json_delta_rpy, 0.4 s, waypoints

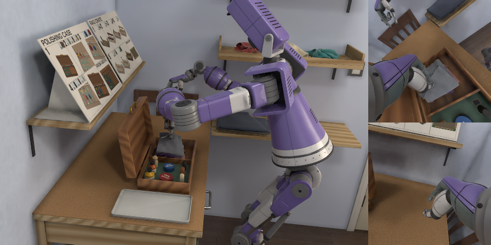R 620 -249 176, 7 45 -89, 97 19 17, 15, tips 15 26 124, 15 68 125, 7 44 75, -10 40 66. L 451 120 120, -7 22 -97, -29 93 23, 0, tips 15 -40 123, 18 -53 124, 7 -45 63, -10 -43 56. Base. Camera -147 1474 826, 34 -85 -39, -92 -39 5

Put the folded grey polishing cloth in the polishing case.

{"right": {"position": {"x": -0.1, "y": 0.3, "z": 0.2}, "thumb": {"thumb_x": 0.1, "thumb_y": -0.2, "thumb_z": 0.0}, "index": {"index_x": -0.1, "index_y": 0.2, "index_z": 0.0}, "middle": {"middle_x": -0.8, "middle_y": -0.1, "middle_z": -0.2}, "ring": {"ring_x": 0.0, "ring_y": 0.2, "ring_z": -0.4}}, "left": {"position": {"x": 11.6, "y": -38.6, "z": -18.8}, "rotation": {"roll": 8.1, "pitch": 2.3, "yaw": 0.0}, "thumb": {"thumb_x": 2.1, "thumb_y": -15.5, "thumb_z": -6.1}, "index": {"index_x": 1.7, "index_y": 15.1, "index_z": -7.0}, "middle": {"middle_x": 0.0, "middle_y": 0.3, "middle_z": 0.7}, "ring": {"ring_x": 0.0, "ring_y": 0.8, "ring_z": 0.7}}, "base": {"forward": 0.0, "left": -0.1, "turn_left": 0.0}}
